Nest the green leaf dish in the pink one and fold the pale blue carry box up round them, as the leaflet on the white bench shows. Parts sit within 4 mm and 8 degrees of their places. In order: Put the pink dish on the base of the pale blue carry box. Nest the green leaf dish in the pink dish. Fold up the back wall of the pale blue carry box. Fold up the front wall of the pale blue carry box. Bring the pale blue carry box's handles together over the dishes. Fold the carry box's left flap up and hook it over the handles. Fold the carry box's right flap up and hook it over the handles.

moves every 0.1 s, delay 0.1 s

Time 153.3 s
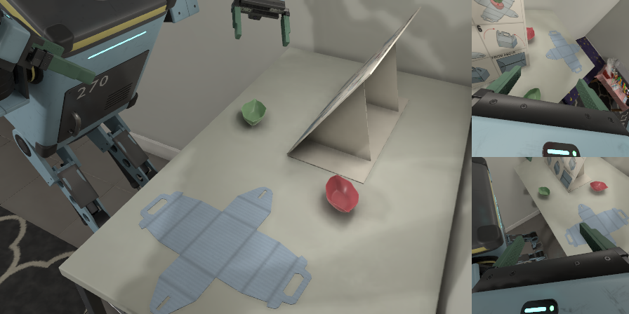C540 R432576401557567549565499424110e363600345 L514597474504554416405476479110e483544588

hold
B500501505
B501502517
B503504534
B504506549
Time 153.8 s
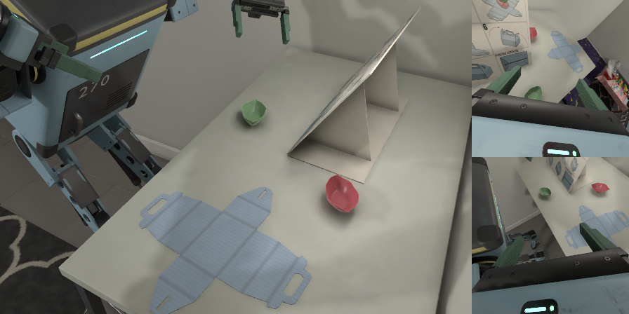C540 R435576402555566550568499427110e366600344 L514597479507554416406476476110e481544590

B505507560
B505508565
B505508566
B505507562
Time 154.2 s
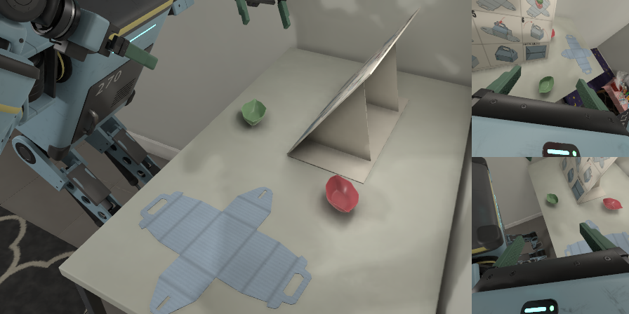C540 R454576413545567560580499440110e395600343 L518597502523554419412476459110e466544605

B504506553
B503505540
B502503525
hold
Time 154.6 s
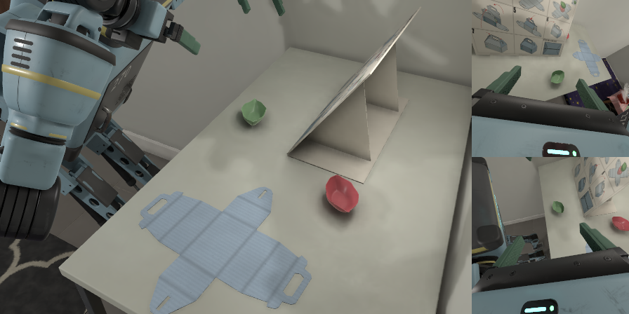C540 R468576424535567566588499453110e422600346 L518597522534554423419476447110e449544616

hold
hold
hold
hold
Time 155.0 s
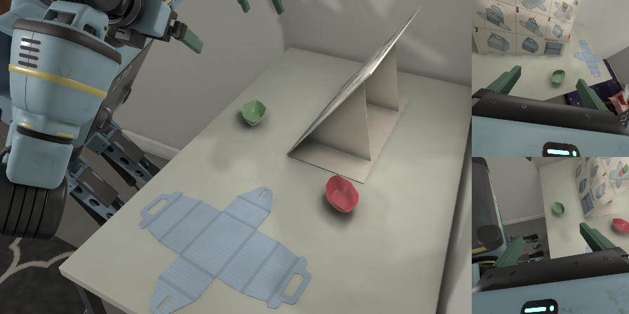C540 R468576424535567566589499453110e424600347 L518597522535554423419476446110e448544617

R507504498499506502500
R515509495498512503497
R520512494498515504500
R523514493498517505500
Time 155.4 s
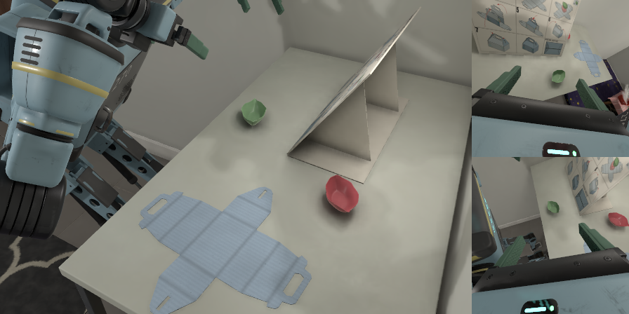C540 R473579423540569560583501444107e424599346 L518597522535554424419476446110e448544617

R524514492498518505500
R523514492498519505496
R522514492497519505500
R522514492497518505500
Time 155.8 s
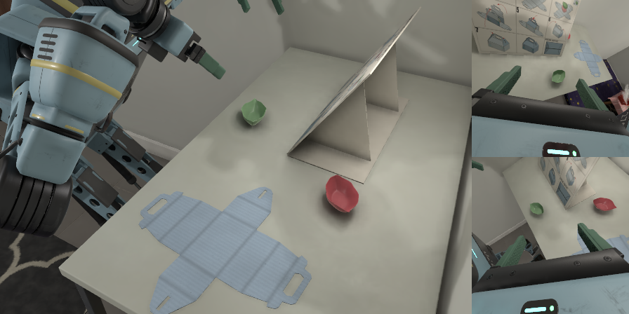C540 R483585419549574546564505423103e425598347 L518597522535554424419476446110e448544617

R523514492498518505500
R523515492498518505496
R522515491497519505500
R522514492497519505500
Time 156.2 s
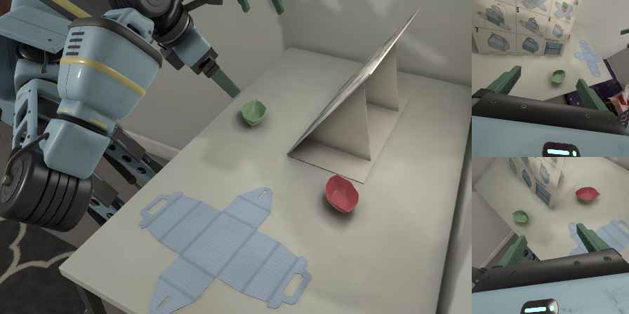C540 R493592416553580529540506409099e432597349 L518597522535554424419476446110e448544617

R521514492498518505500
R521515492499518506497
R521514492499518505500e514495506
R521514493499518505500e512491505
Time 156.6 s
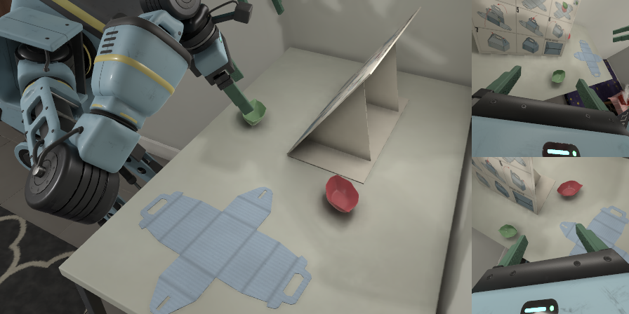C540 R502598412552585512513506401096e440597352 L518597522535554424419476446110e448544617

R521514493500519505500e511489505
R521515493500519505500e512490506
R520514493501518505500e511489506
R520515493501518505497e512491507
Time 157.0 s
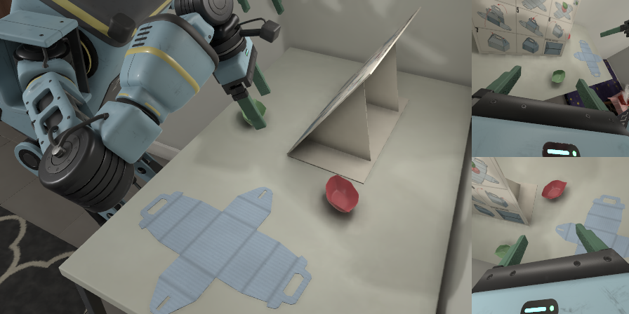C540 R511605409546589498484506401096e445592354 L518597522535554424419476446110e448544617

R520514493501518505500e514493509
R520515494502518505500e514494509
R520515494502518504500e514494510
R520515494502518504500
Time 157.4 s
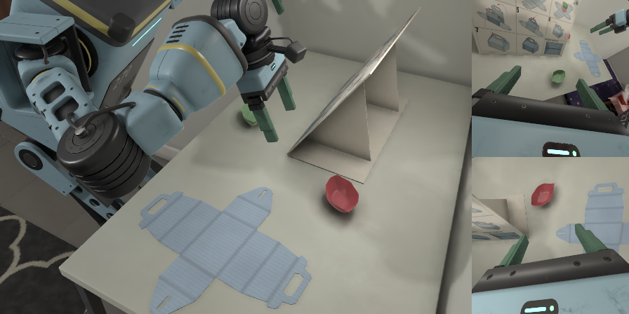C540 R520611406537592489457506410093e451589358 L518598522535554424419476446110e448544617

R520514495503518504500
R520517495504518505500e514495511
R520515495504518504500
R520514495504518503500
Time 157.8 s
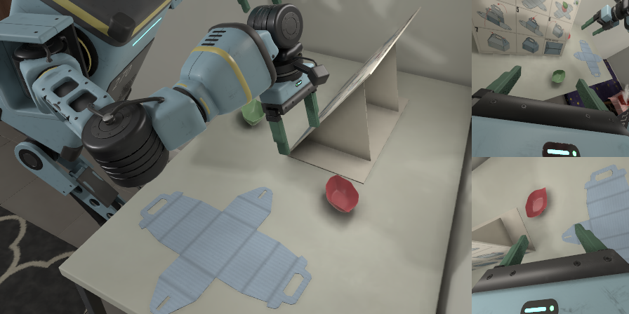C540 R529618403526595484433506426093e458588363 L518598522535554424419476446110e448543617

R520515496504518504500
R520516496504518504500
R520516496504518504500
R520515496504518503500
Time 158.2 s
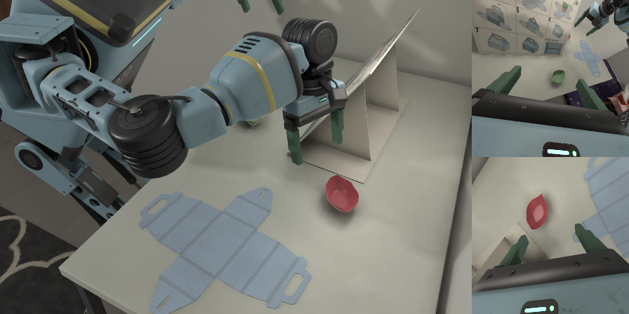C540 R538625401516597484415506447093e465589369 L518597522535554424419476446110e448544617

R520515496504518503500
R520516496504518503500
R520516496504518504500
R519515496504518504500
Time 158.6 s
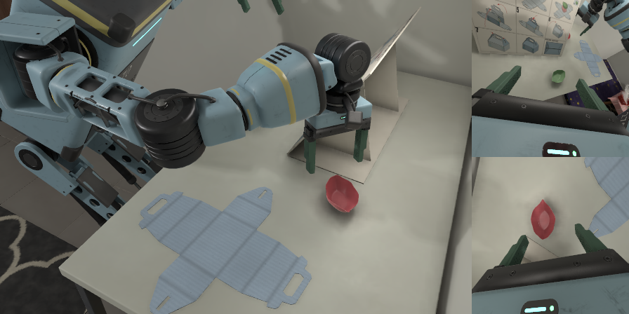C540 R547631399507599487404503473093e472591377 L518597522535554424419476446110e448544617

R517513497504515503500
R514510498503512502500
R508505499502507501500
R503502499500503500500
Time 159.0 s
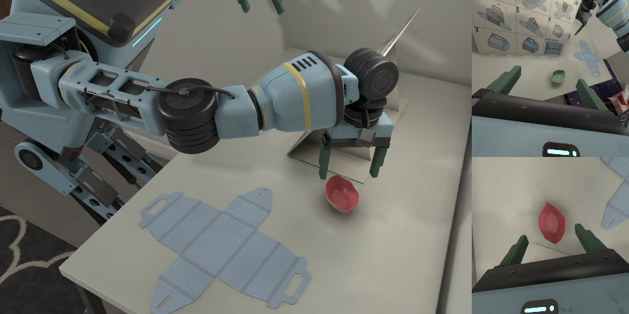C540 R554636398500600492400499494093e478592387 L518597522535554424419476446110e448544617

R501500499
hold
hold
R499508498
R498516495
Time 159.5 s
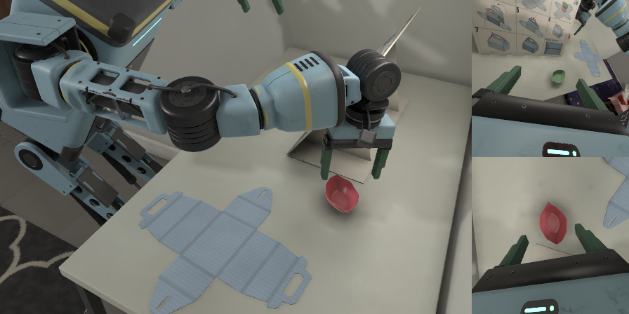C540 R554637397500600492400500496093e479592389 L518597522535554424419476446110e448544617

R497525493
R497528493501500499500
R498526495
R499519498
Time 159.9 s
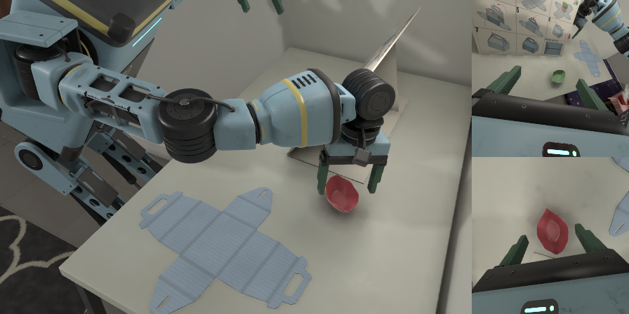C540 R553646395501600492400500496093e477598386 L518597522535554424419476446110e448544617

R500511500
hold
hold
R500500500500500500467
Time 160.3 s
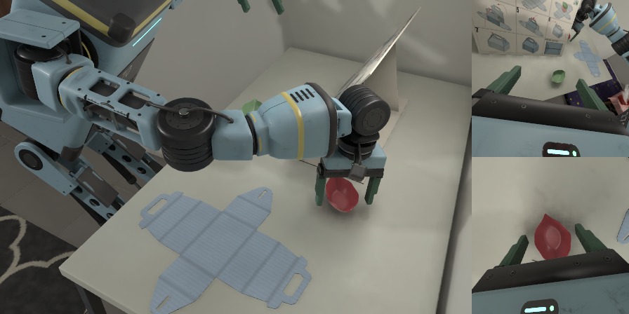C540 R553652394501600493400501496093e476600385 L518597522535554423419476446110e448544617

hold
hold
hold
hold
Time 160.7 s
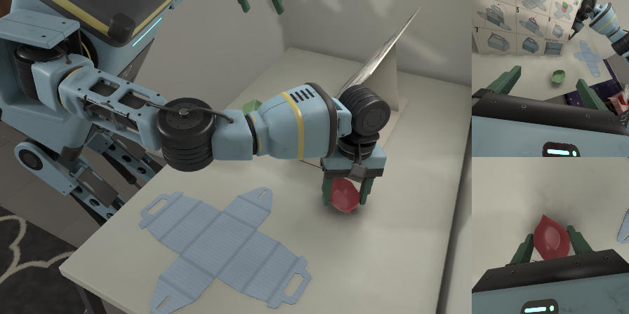C540 R553652394501600493400501496064e476600385 L518597522535554424419476446110e448544617

hold
R500497500
R500487500
R499477500500499500500
R494474498500493500500
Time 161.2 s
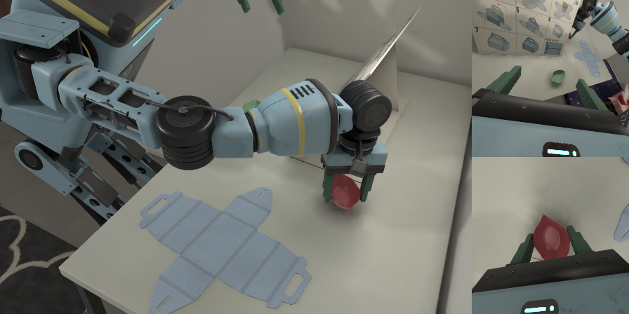C540 R553648394501600492400501495064e477599385 L518597522535554424419476446110e448544617

R488478496500486500500
R486486494500483500500
R485494494500482500500
R484499495500482500500
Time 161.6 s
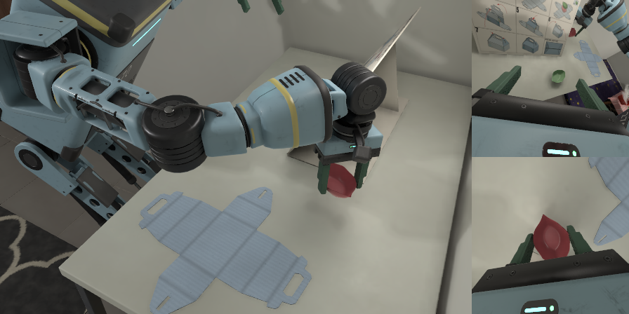C540 R548640393503600492403501475064e473596379 L518597522535554423419476446110e448544617

R484500495500482500500
R485501495500482501500
R485501495500481500500
R484501495501481500500
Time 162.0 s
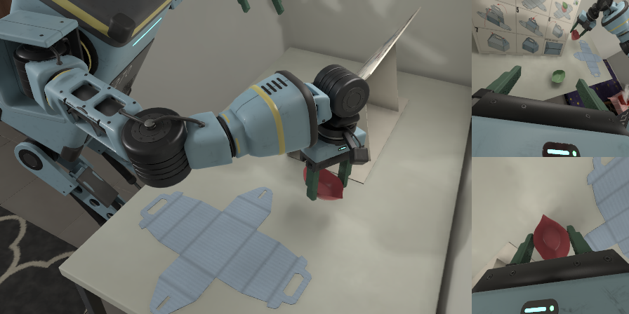C540 R541640391504600493414500449064e467596372 L518597522535554423419476446110e448544617

R484500494501482500500
R485500495500482500500
R485500495500482500500
R484501495500482500500
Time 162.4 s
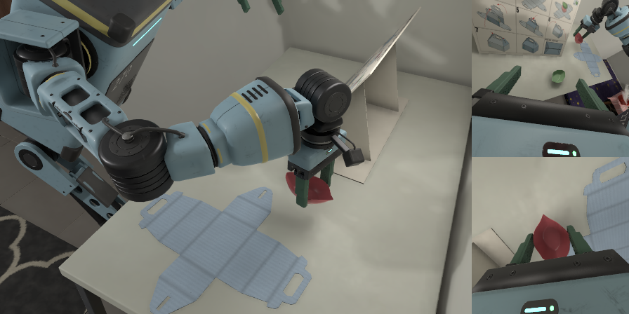C540 R534640388506600495432500427064e460597365 L518597522535554423419476446110e448544617

R484501495500481500500
R485500495500481500500
R485500495501482500500
R484501495501482500500e484498489
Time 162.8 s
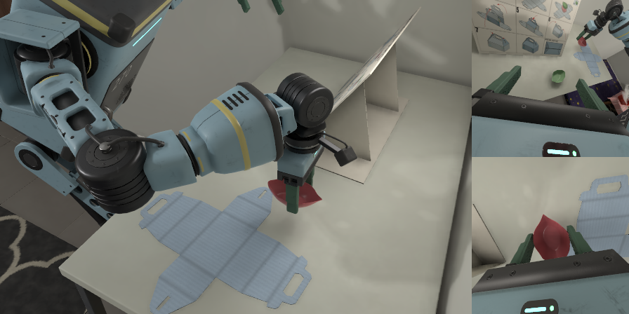C540 R527641386507600497455500411064e454598360 L518597522535554423419476446110e448544617

R484501495500482500500e485497490
R485500495500482500500
R485500495500482500500
R484501495500481500500
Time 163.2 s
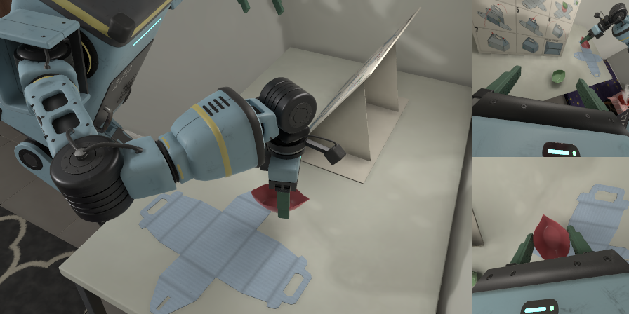C540 R520641384508600499481501402064e447597355 L518597522535554423419476446110e448544617

R484501495500481501500
R484501495500482501500
R484501495500482500500
R484500495500482500500
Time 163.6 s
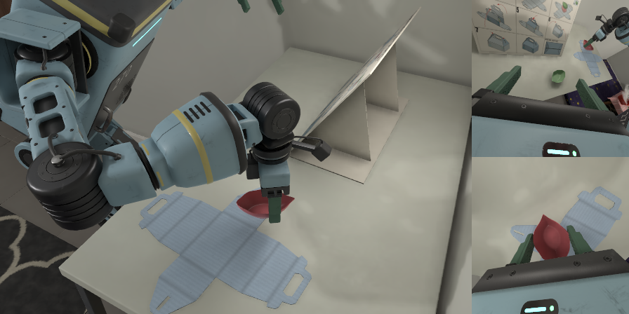C540 R513641382507600501510500400064e440598352 L518597522535554423419476446110e448544617

R484500495500482500500
R484501495500481500500
R484501495501481500500
R484501495501482500500
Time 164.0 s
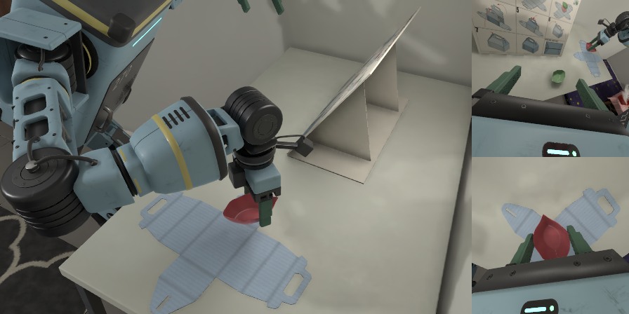C540 R506642380507600503538500407064e433598349 L518597522535554423419476446110e448544617

R484501495500482500500
R484500495500482500500
R484500495500482500500
R484501495500481500500
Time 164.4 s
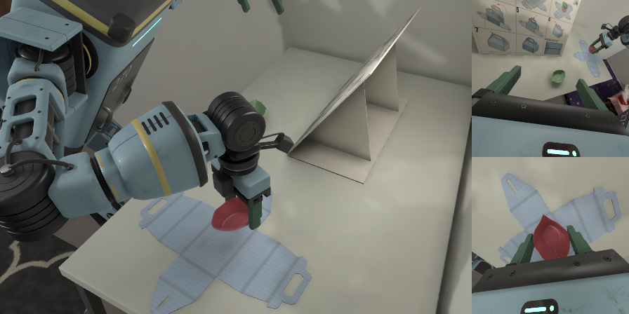C540 R499642378506600505562500421064e426597347 L518597522535554423419476446110e448544617

R485501495500482501500
R487500496500484501500e487495497
R489500497500488500500
R493500498500493500500
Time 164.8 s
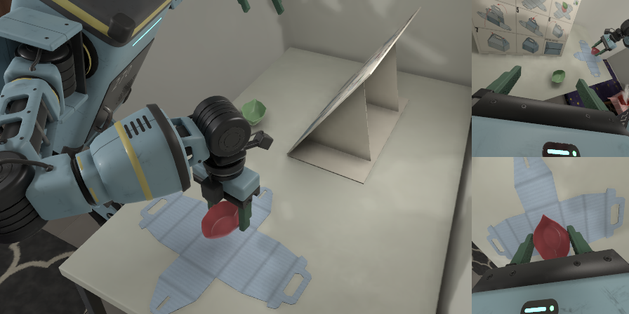C540 R493642376504600506578501438064e419596345 L518597522535554423419476446110e448544617

R497501499500497500500
hold
hold
hold
R499510502500501500500
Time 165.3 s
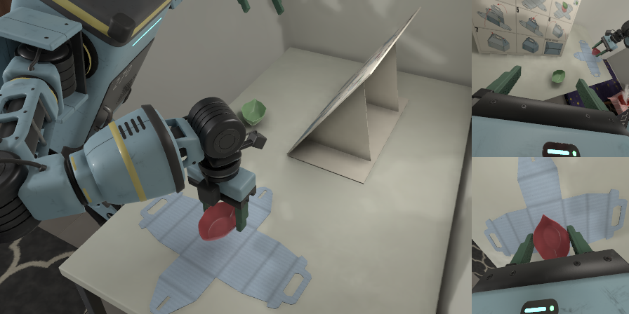C540 R491642375504600506582500443064e417596345 L518597522535554423419476446110e448544617

R498520504500502500500
R498522503
R500518501
R500511500
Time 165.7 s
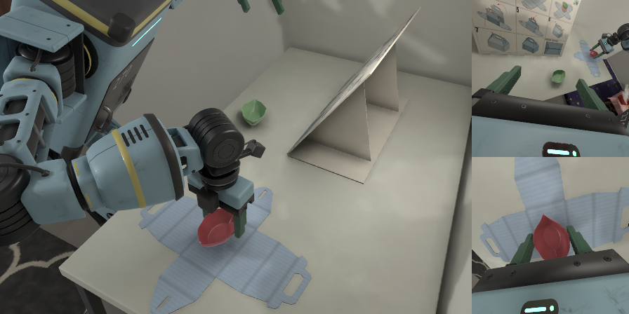C540 R491649376504600506581500442064e417598345 L518597522535554424419476446110e448544617

R500503500500500500520
hold
hold
hold
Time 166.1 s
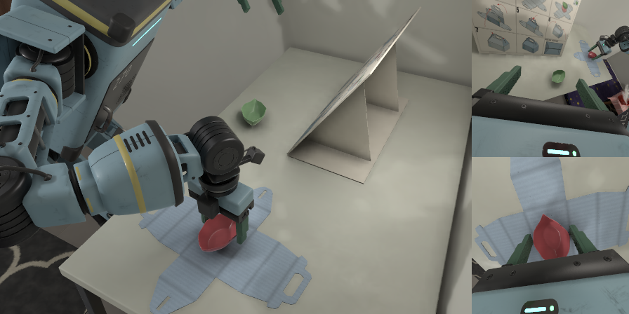C540 R491652376504600506581500442074e417598345 L518597522535554424419476446110e448544617

R500498500
R500488500
R500477502
R502471514503498499500
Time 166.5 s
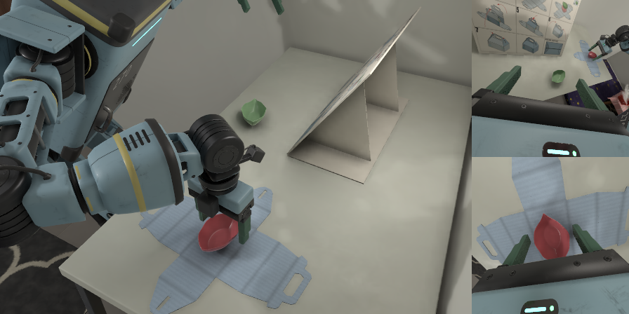C540 R491649376504600506581500442084e417598345 L518597522535554424419476446110e448544617

R505472529506496498503
R508482542508494497500
R509495551510493496503e518501504
R509500554511492496500e520503505
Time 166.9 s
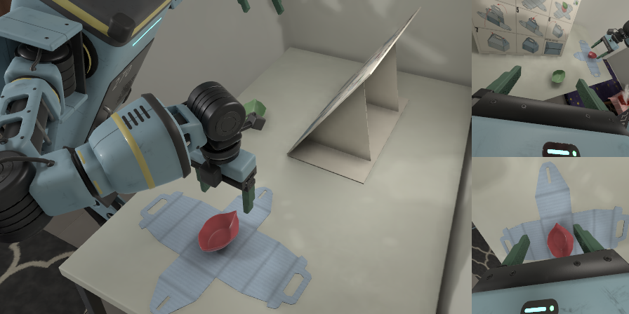C540 R493639388507599514584502446087e421596346 L518597522535554424419476446110e448544617

R509500554511492496500e522506506
R509500554511493496500e524508508
R510500555511493495500e526508510
R510500555511492495500
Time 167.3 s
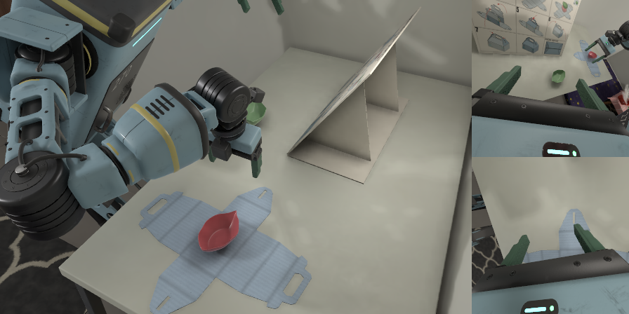C540 R497638412510595531590505457089e431599349 L518597522535554424419476446110e448544617

R509499554511492496503
R509498553511493496500
R509499554511493496500
R510499554511492496500
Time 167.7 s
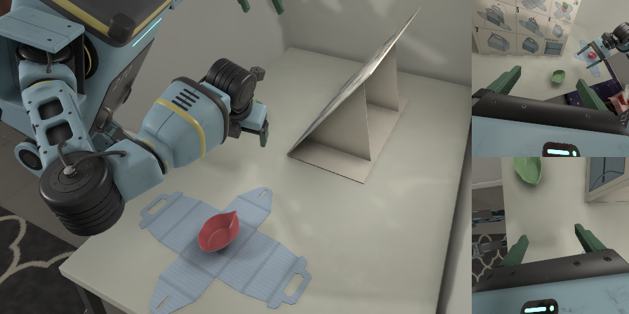C540 R501638436511588547595505468092e443604354 L518597522535554424419476446110e448544617

R510500554511492496500e528512521
R509499553511493495500
R508498551510493495500
R507499543509494496500
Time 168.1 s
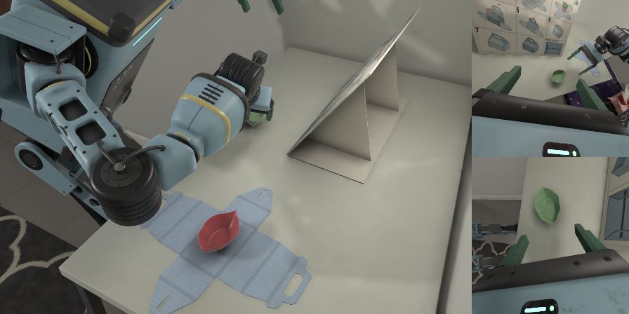C540 R505638459510578561598503481092e456609364 L518597522535554424419476446110e448543617

R506499533507496498500
R503499518504498499500
R501499507502499499500
hold
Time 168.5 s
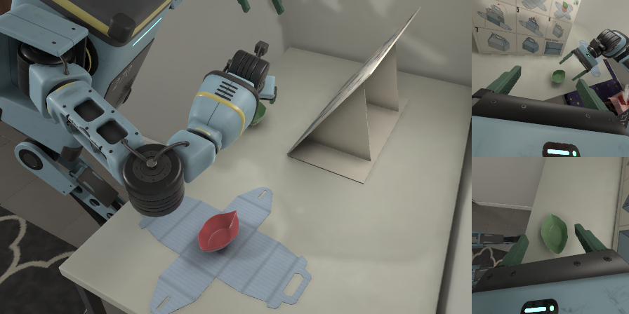C540 R507637474508571569599501488092e463614372 L518597522535554424419476446110e448544617

hold
hold
R502512505
R504523511499499500500
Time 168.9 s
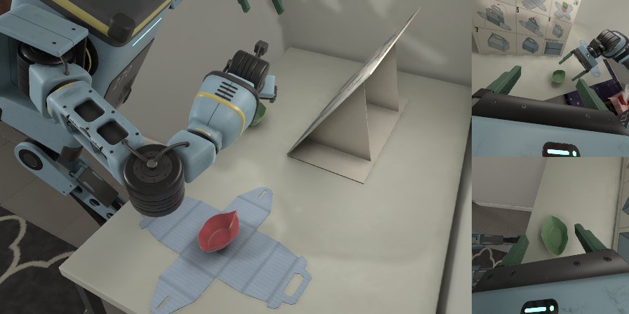C540 R508638475509571570599500488092e463614372 L518597522535554424419476446110e448544617

R504527513
R503525512
R502516507
hold
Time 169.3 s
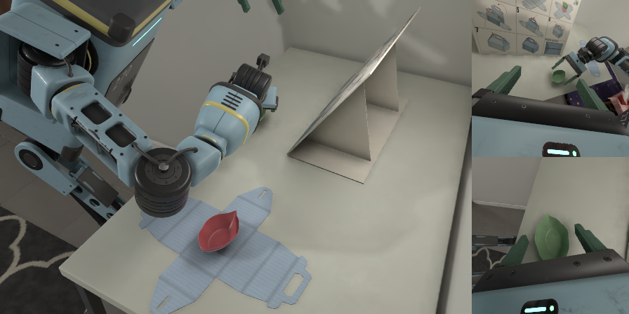C540 R509649480507571570599500489092e465620376 L518597522535554424419476446110e448544617

hold
R500500500500500500468
hold
hold
hold
